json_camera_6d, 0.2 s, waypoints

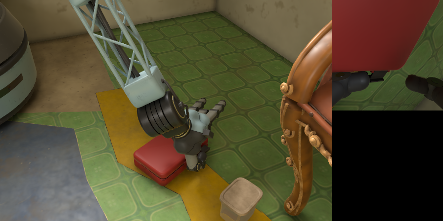R 113 96 929, 44 32 84, 22 -94 25, 48, tips 0 -37 159, 30 125 157, 0 35 160, -30 122 159. Camera 716, 1 -78 -63
{"arm": {"position": [0.113, 0.096, 0.929], "rotation": [-0.870, -0.073, 0.487, 0.218, -0.944, 0.246], "gripper": 0.048, "thumb": [0.000, -0.037, 0.159], "index": [0.030, 0.125, 0.157], "middle": [0.000, 0.035, 0.160], "ring": [-0.030, 0.122, 0.159]}}

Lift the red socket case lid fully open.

{"arm": {"position": [0.113, 0.098, 0.931], "rotation": [-0.872, -0.075, 0.484, 0.214, -0.947, 0.239], "gripper": 0.048, "thumb": [0.000, -0.037, 0.160], "index": [0.030, 0.124, 0.158], "middle": [0.000, 0.035, 0.160], "ring": [-0.030, 0.126, 0.156]}}
